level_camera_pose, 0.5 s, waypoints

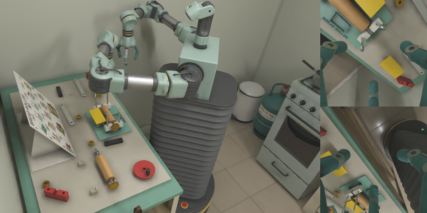R -116 805 1406, -1 100 1, 85 2 -52, 84, tips 0 -50 147, 43 25 147, -43 25 147. L -215 820 1173, -12 99 -1, -95 -12 -28, 95, tips 0 55 147, 48 -28 147, -48 -28 147. Base. Camera 1847, 6 63 77, 100 -9 0
R471701601499600501585502448084t500500500i500500500m500500500 L446705543488599499405488472095t500500500i500500500m500500500 B500500500

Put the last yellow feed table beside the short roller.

R471701602499600501585502448084i500501500 L434718577499600500410499456096
